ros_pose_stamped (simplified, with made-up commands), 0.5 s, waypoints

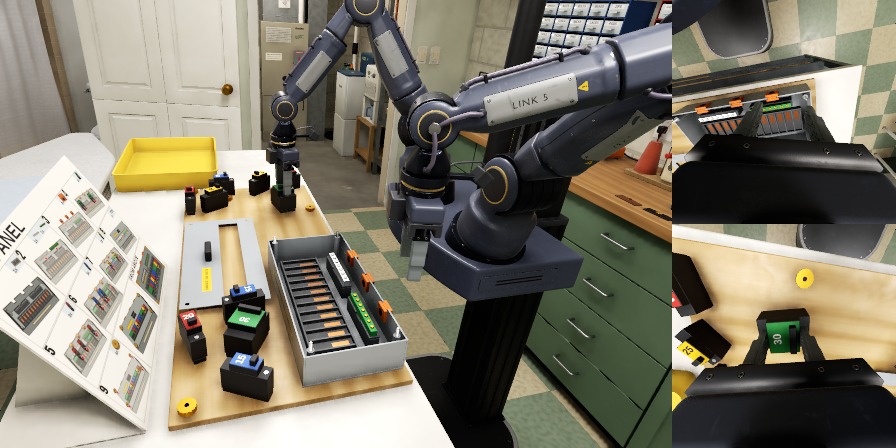R 426 -281 80, 0 0 -100, -23 97 0, 43. L 317 299 184, 0 0 -100, 25 97 0, 60. Base. Camera 602 810 532, -26 -85 -45, -96 27 6
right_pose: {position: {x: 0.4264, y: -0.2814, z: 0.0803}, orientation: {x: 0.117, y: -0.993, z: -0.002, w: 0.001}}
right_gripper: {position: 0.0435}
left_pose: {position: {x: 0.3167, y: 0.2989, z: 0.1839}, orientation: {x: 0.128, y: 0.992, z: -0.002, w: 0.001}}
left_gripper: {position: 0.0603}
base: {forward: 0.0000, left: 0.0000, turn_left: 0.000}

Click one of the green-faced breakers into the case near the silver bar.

right_pose: {position: {x: 0.4267, y: -0.2712, z: 0.1342}, orientation: {x: 0.092, y: -0.996, z: -0.001, w: 0.000}}
right_gripper: {position: 0.0339}
base: {forward: -0.0001, left: 0.0002, turn_left: 0.000}
